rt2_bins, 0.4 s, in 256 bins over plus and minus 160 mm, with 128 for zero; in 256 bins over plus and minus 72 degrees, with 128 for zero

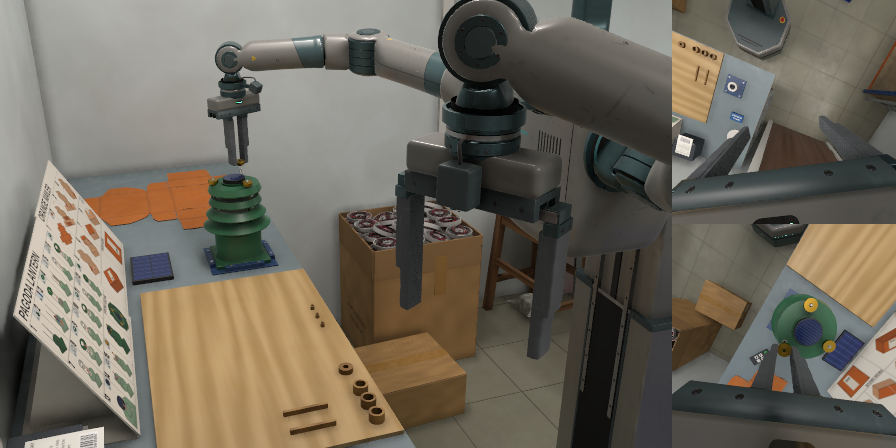R 543 -735 254, 0 0 -100, 90 44 0, 23. L 478 476 438, 0 0 -100, -54 84 0, 128. Base. Camera 748 1001 770, -24 -90 -38, -96 27 -2

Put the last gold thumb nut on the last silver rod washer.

0 127 129 123 128 128 128 255 128 128 128 128 128 128 0 128 128 128
